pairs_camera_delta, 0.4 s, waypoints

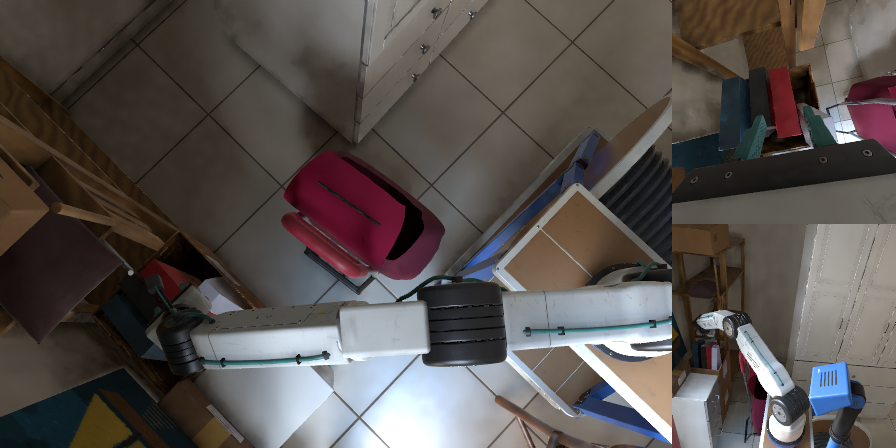R -304 143 1280, -32 -18 93, 71 -70 11, 52. Camera 2151, 0 -15 -99

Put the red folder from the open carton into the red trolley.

position x=-21 y=-17 z=+55
